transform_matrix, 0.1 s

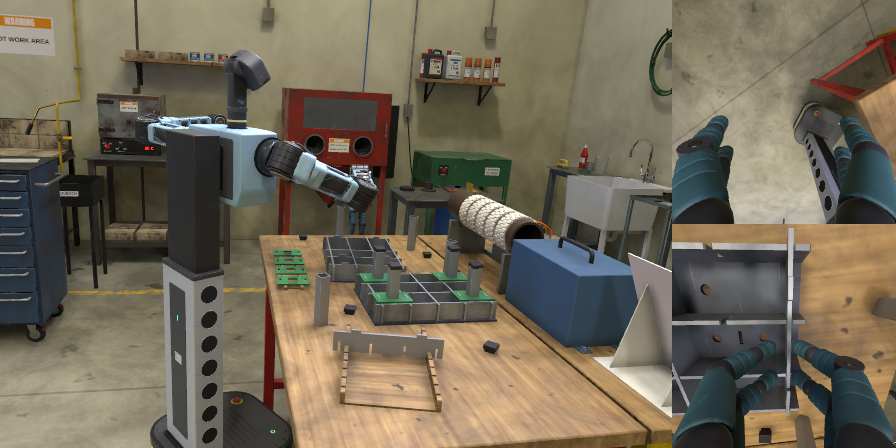R 534 -94 92, 5 1 -100, 61 79 4, 16, tips 19 -16 131, 19 16 131, -19 16 131, -19 -15 131. L 272 509 232, 0 0 -100, 41 -91 0, 112, tips 19 66 131, 19 -66 131, -19 -66 131, -19 66 131. Base. Camera -868 -1456 619, 67 70 -25, 74 -68 6
right matrix: -0.794 0.606 0.049 0.534 0.607 0.794 0.014 -0.094 -0.031 0.041 -0.999 0.092; gripper: 0.016; thumb: 0.019 -0.016 0.131; index: 0.019 0.016 0.131; middle: -0.019 0.016 0.131; ring: -0.019 -0.015 0.131
left matrix: 0.914 0.406 -0.002 0.272 0.406 -0.914 -0.002 0.509 -0.002 0.001 -1.000 0.232; gripper: 0.112; thumb: 0.019 0.066 0.131; index: 0.019 -0.066 0.131; middle: -0.019 -0.066 0.131; ring: -0.019 0.066 0.131
base: 0.000 0.000 0.000

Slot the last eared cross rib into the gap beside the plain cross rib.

right matrix: -0.789 0.612 0.042 0.500 0.613 0.790 0.011 -0.136 -0.027 0.034 -0.999 0.124; gripper: 0.015; thumb: 0.019 -0.015 0.131
left matrix: 0.914 0.406 -0.001 0.272 0.406 -0.914 -0.001 0.509 -0.002 0.000 -1.000 0.232
